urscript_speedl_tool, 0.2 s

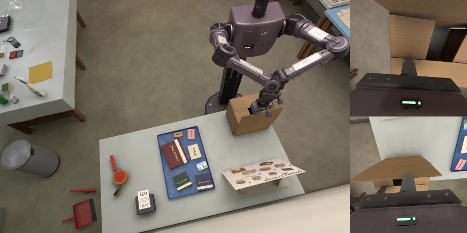R 402 1147 573, 0 100 -1, -98 0 -21, 0. L 513 1244 703, 0 100 0, -98 0 -20, 0. Base. Camera 1492, -9 89 45, 99 10 0

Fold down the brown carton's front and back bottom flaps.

speedl(in_tool([-0.112, -0.002, 0.017, 0.00, 0.00, 0.00]), a=5) # right
rq_move(255) # right
speedl(in_tool([-0.039, 0.003, -0.001, 0.00, 0.00, 0.00]), a=5) # left
rq_move(255) # left
set_base([0.000, 0.000, 0.00])
